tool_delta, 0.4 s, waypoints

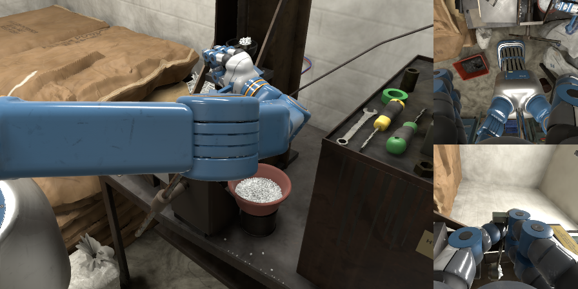R -1 330 779, -61 -23 75, 7 -97 -25, 0, tips 0 -11 115, 15 9 120, -15 6 119. L -223 20 819, 0 100 0, 75 0 -66, 115, tips 0 72 116, 15 -71 117, -15 -71 117. Camera 821, 0 58 81, 100 0 0

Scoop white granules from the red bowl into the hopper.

R469490514501499499500t499513491i501485492m501486492 L500500500
